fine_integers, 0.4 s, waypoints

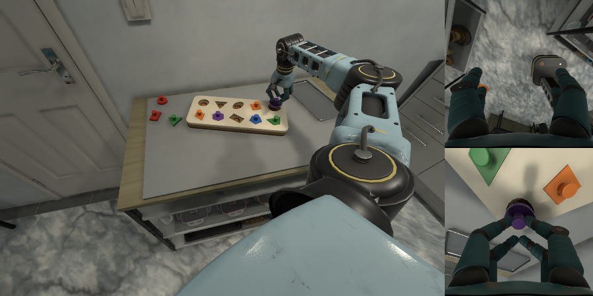R 420 -677 88, 3 -16 -99, 98 20 0, 12, tips 19 -14 131, 19 14 131, -19 7 129, -19 -8 129. L 383 421 246, 0 0 -100, 0 -100 0, 112, tips 19 66 131, 19 -66 131, -19 -66 131, -19 66 131. Base. Head -43 51. Camera 109 -53 551, 46 -43 -78, -68 -73 0
41996,-67699,8764,19082,23312,-1605,1192,1853,-1409,13085,1857,1403,13086,-1857,723,12886,-1857,-808,12905,38253,42075,24631,-31416,-1,32,11170,1856,6609,13105,1857,-6604,13106,-1857,-6603,13107,-1857,6614,13101,0,0,0,-7528,8919

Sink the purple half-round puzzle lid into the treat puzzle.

42180,-67699,8040,19363,22949,-1694,0,1853,-957,12922,1857,701,12842,-1857,744,12886,-1857,-821,12904,38161,42061,24676,-31417,-3,26,11170,1855,6609,13105,1857,-6604,13106,-1857,-6603,13107,-1857,6614,13101,11,7,-1,-7526,8919
